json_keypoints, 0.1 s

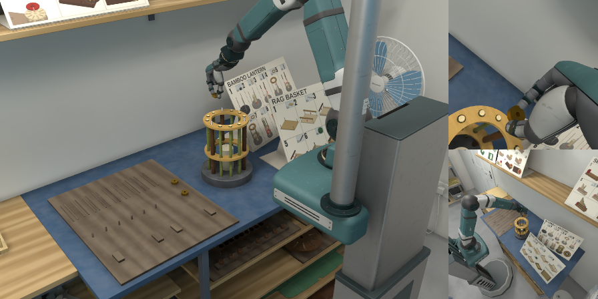R 624 -30 1163, 0 0 -100, 100 -8 0, 10, tips 15 29 124, 15 64 125, 7 44 63. Base. Camera -541 906 1764, 67 -56 -48, -65 -76 -2
{"arm": {"points": [624.6, -29.7, 1282.5, 609.3, -28.3, 1162.6, 639.2, -30.7, 1162.5], "thumb": [15.2, 29.4, 124.5], "index": [15.1, 64.4, 125.3], "middle": [6.7, 44.4, 62.9]}, "base": [0.0, 0.0, 0.000]}

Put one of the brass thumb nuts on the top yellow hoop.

{"arm": {"points": [634.7, -62.6, 1270.5, 624.5, -61.1, 1150.5, 644.3, -63.8, 1150.4], "thumb": [16.1, 41.2, 121.5], "index": [16.7, 53.8, 122.3], "middle": [6.6, 44.5, 62.9]}}
